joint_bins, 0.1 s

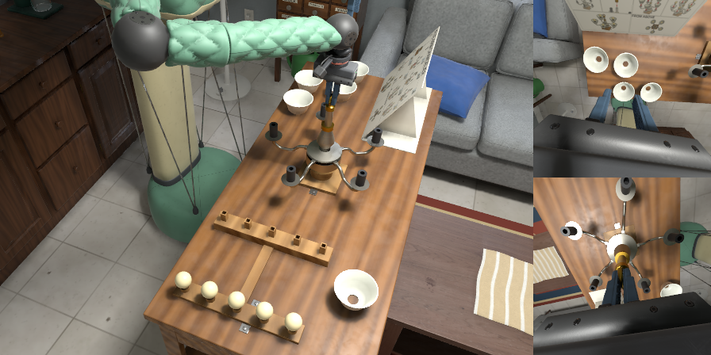R joints 87 48 -99 110 -96 80 144, 730 -206 309, 0 0 -100, -99 -14 0, 6. L joints 89 59 -99 129 -96 83 -110, 591 236 352, 0 0 -100, 0 -100 0, 38. Torso joints 887. Camera 1131 -1228 1101, -36 60 -72, 85 52 1

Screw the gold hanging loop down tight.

128 128 128 128 128 128 132 103 128 128 128 128 128 128 128 89 128
